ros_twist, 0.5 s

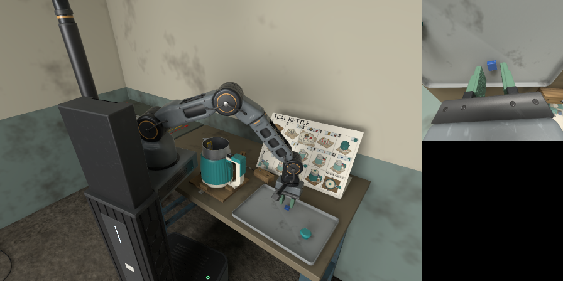R 211 -506 48, 0 1 -100, 9 100 1, 31. Base. Camera -554 -617 736, 76 45 -47, 48 -87 -6

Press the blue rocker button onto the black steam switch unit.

twist: {linear: {x: 0.001, y: -0.002, z: -0.009}, angular: {x: 0.00, y: 0.00, z: 0.00}}
gripper: {position: 0.031}
cmd_vel: {linear: {x: 0.000, y: 0.000}, angular: {z: 0.000}}
